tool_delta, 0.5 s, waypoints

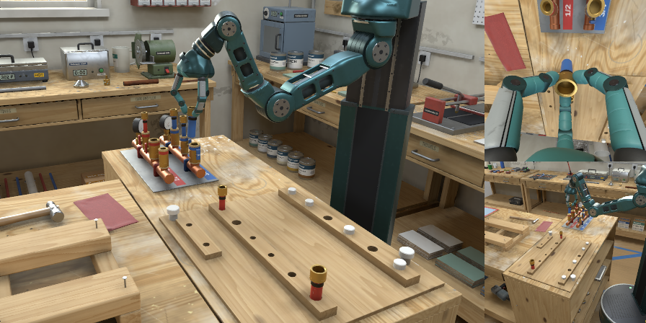R -126 345 1238, -9 99 -4, 100 9 -2, 23, tips 0 -18 151, 18 10 151, -18 10 151. Base. Camera 594, 1 37 93, 100 -3 0

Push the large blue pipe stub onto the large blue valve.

R603490509498503517501t500533479i462477467m538477467 B500500500
